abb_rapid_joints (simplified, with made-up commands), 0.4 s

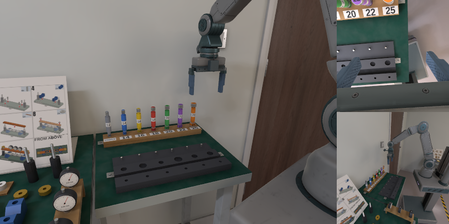R joints 18 20 10 107 -4 54 12, 518 -74 206, -1 0 -100, -30 -95 0, 110. Torso joints 518. Base. Camera 12 471 392, 76 -55 -35, -59 -81 1
MoveAbsJ [17.8,19.8,10.3,107.1,-4.2,53.9,12.1], v10, fine, tool0;
g_MoveTo 110.0;
Set_torso [518.0];
Set_base [0.0,0.0,0.0];

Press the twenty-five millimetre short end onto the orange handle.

Stop;
